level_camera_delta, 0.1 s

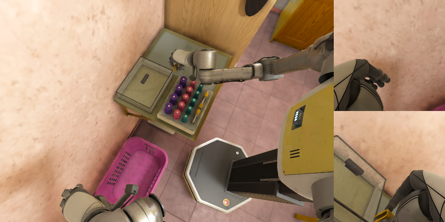R 71 787 564, -6 97 24, -85 -18 50, 4, tips 16 36 134, 17 65 135, 7 48 68, -11 46 60. L -179 570 -39, 0 100 0, 94 0 -35, 104, tips 9 10 133, 25 -112 135, 6 -113 135, -11 -113 131. Base. Camera 950, 3 93 37, 100 -3 0

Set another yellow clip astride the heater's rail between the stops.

R535492462500499500496t501513497i502489496m500500499r499501500 L500500500500500500500 B500500500
